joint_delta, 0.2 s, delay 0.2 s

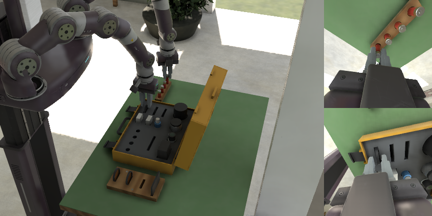R joints -55 66 26 56 0 31 -32, 334 203 78, 1 0 -100, 100 -5 1, 20. L joints 40 59 28 80 -1 12 -102, 359 444 63, 0 0 -100, -89 -46 0, 14. Torso joints 977. Base. Camera 773 -1083 1177, -21 74 -64, 96 28 0

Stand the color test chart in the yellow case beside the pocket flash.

R572383553608508459437500 L524488486496512530481495 B500500500
